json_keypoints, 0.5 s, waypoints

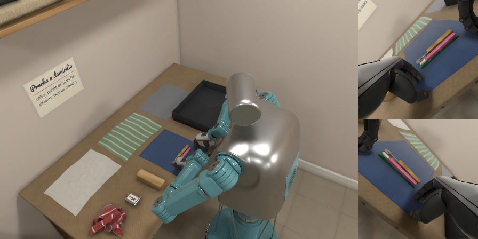R 359 -95 821, 2 -1 -100, 100 0 2, 30, tips 15 24 124, 21 69 125, 4 70 125. L 359 95 821, 2 0 -100, -100 0 -2, 30, tips 15 -24 124, 21 -69 125, 5 -69 125. Base. Camera -154 803 2006, 43 -59 -68, -83 -55 -6
{"right": {"points": [356.1, -94.5, 941.5, 333.6, -95.4, 821.0, 383.4, -95.2, 822.0], "thumb": [14.9, 24.4, 124.1], "index": [21.2, 68.9, 125.4], "middle": [4.2, 69.5, 125.1]}, "left": {"points": [356.6, 95.1, 941.2, 334.3, 95.2, 820.7, 384.0, 95.1, 821.7], "thumb": [15.4, -24.4, 124.4], "index": [20.7, -68.9, 125.3], "middle": [4.5, -69.3, 125.5]}, "base": [0.0, 0.0, 0.000]}

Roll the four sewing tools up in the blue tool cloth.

{"right": {"points": [357.2, -95.7, 934.1, 335.0, -95.7, 813.5, 385.0, -95.6, 814.7], "thumb": [15.0, 24.0, 124.2], "index": [21.2, 68.9, 125.6], "middle": [4.2, 69.7, 125.2]}, "left": {"points": [357.5, 95.1, 933.9, 334.9, 95.0, 813.4, 385.2, 95.0, 814.5], "thumb": [15.5, -24.0, 124.4], "index": [20.7, -69.1, 125.3], "middle": [4.6, -69.5, 125.5]}, "base": [0.0, -0.1, 0.000]}
